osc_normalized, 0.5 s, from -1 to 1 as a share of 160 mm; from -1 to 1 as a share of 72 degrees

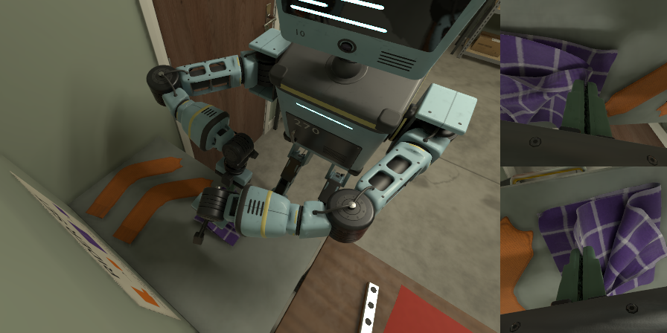R 378 -170 885, 15 -7 -99, -7 99 -8, 2. L 492 -160 886, -13 -31 -94, 6 -95 30, 2. Base. Camera 694 130 1617, -48 -34 -81, -59 81 2

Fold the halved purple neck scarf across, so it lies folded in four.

[0.020, -0.264, -0.320, 0.002, -0.008, 0.000, 0.68, 0.014, -0.264, -0.309, -0.036, -0.006, -0.002, 0.67, 0.000, 0.000, 0.000]
